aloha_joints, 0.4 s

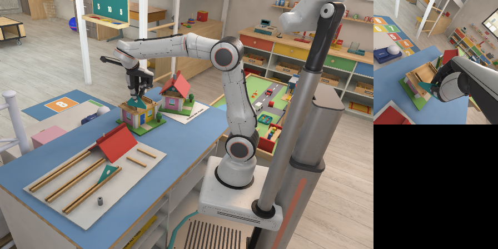R joints 9 14 93 -63 88 69, 591 -217 198, 0 2 -100, -7 -100 -2, 0, tips 22 59 175, 30 82 178, 5 79 174, -14 57 94, -30 56 84. Torso joints 393. Base. Camera 146 918 819, 13 -83 -53, -97 -21 9
[0.165, 0.236, 1.616, -1.108, 1.539, 1.212, 0.00, 0.022, 0.059, 0.175, 0.030, 0.082, 0.178, 0.005, 0.079, 0.174, -0.014, 0.057, 0.094, -0.030, 0.056, 0.084, 0.393, 0.000, 0.000, 0.000]

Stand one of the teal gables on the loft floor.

[0.320, 0.394, 1.401, -1.165, 1.675, 1.204, 0.00, 0.021, 0.076, 0.168, 0.030, 0.075, 0.174, 0.006, 0.072, 0.171, -0.014, 0.057, 0.095, -0.030, 0.056, 0.084, 0.393, 0.000, 0.000, 0.000]
